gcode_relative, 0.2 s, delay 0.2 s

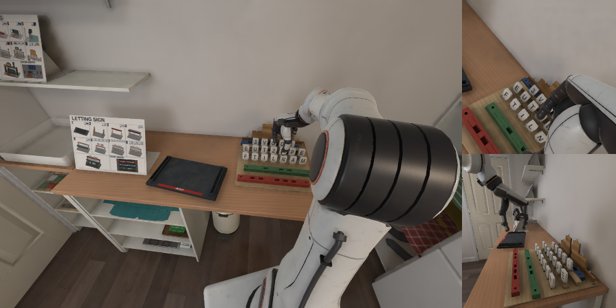R 590 -224 243, 0 1 -100, 100 0 0, 42, tips 22 21 177, 21 107 178, 9 62 105, -14 57 93, -31 55 84. Base. Camera 23 136 753, 73 -18 -66, -23 -97 0

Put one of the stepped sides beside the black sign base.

G91 G1 X46.1 Y16.8 Z0.9 A0.1 B-0.3 C0.1 S18.0
M100 (thumb) -0.1 7.0 0.0
M100 (index) 0.2 -7.5 0.1
